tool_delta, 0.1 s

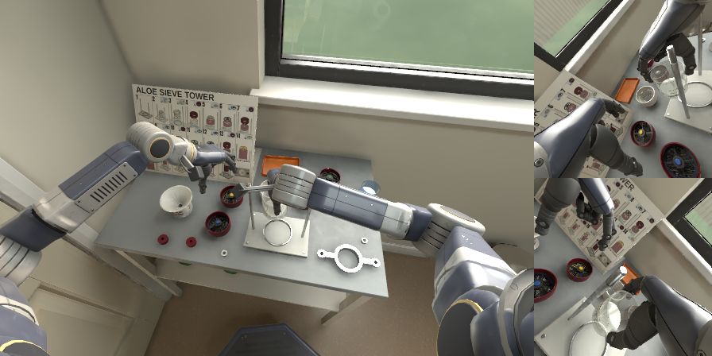R 23 554 364, 0 100 0, -9 0 100, 70, tips 15 5 124, 24 90 125, 6 90 125, -10 42 56, -22 42 51. L -138 531 415, 1 100 0, -71 0 -71, 92, tips 15 7 124, 24 -100 125, 6 -100 125, -10 -41 66, -21 -39 59. Base. Head -5 52. Camera 683, 0 79 62, 100 0 0

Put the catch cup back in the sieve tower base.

R499467523500500500485t501515499i499494500m500492499r500500500l500500500 L500500500500500500499t500500500i500499500m500500500r500500500l500500499 B500500500
